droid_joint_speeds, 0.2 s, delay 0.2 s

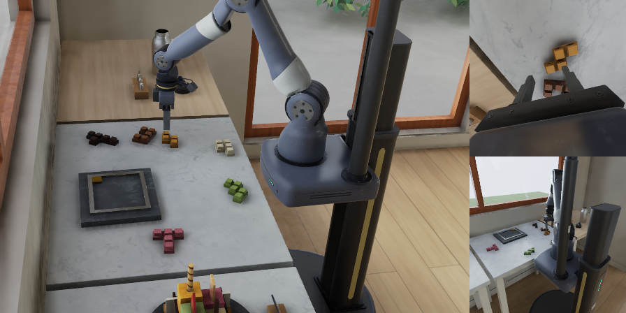R joints 33 41 90 0 49 -24, 438 -250 879, 0 -1 -100, 16 99 -1, 58. Torso joints 493. Base. Camera 699 1519 1836, -23 -82 -52, -97 23 6

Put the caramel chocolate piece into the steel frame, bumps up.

[-0.06, -0.02, 0.04, 0.00, -0.02, 0.06, 0.48, 0.000, 0.000, 0.000, 0.00]
